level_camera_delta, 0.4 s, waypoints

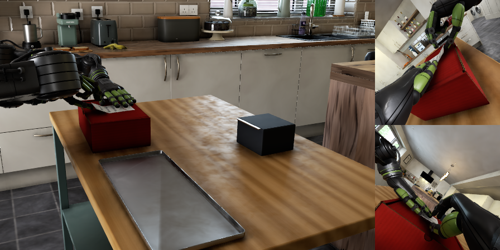R -268 291 1104, 65 66 38, 57 -75 34, 15, tips 16 31 125, 24 61 125, 6 62 125, -10 40 66, -21 39 59. L -238 374 1211, 23 93 -30, -53 37 77, 32, tips 55 -104 74, 29 -146 94, 8 -156 98, -16 -147 95, -39 -122 86. Base. Camera 403, 0 31 95, 100 -1 0

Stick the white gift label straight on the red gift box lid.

R487498494497493505498t499502499i501500500m500500500r500501499l500500500 L498513503504498506485t500500500i495508509m494511512r498507508l499500497 B500500500
